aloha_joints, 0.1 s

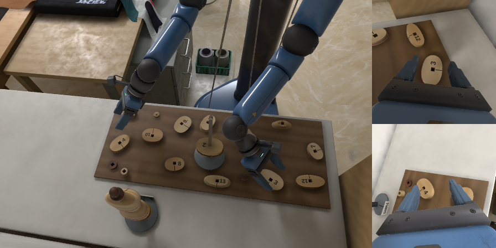R joints -2 8 79 -28 -50 -117, 622 -274 84, 62 -33 -71, -67 -69 -26, 73. L joints -11 20 57 -47 -84 -78, 548 288 56, 9 73 -68, 99 -13 -1, 74. Torso joints 803. Base. Camera 883 218 891, -39 -29 -88, -50 86 -6
[-0.197, 0.341, 0.996, -0.826, -1.464, -1.358, 0.79, -0.039, 0.143, 1.386, -0.482, -0.881, -2.046, 0.77, 0.803, 0.000, 0.000, 0.000]

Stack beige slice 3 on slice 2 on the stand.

[-0.196, 0.357, 0.912, -0.830, -1.409, -1.301, 0.79, -0.039, 0.142, 1.387, -0.482, -0.881, -2.046, 0.77, 0.803, 0.000, 0.000, 0.000]
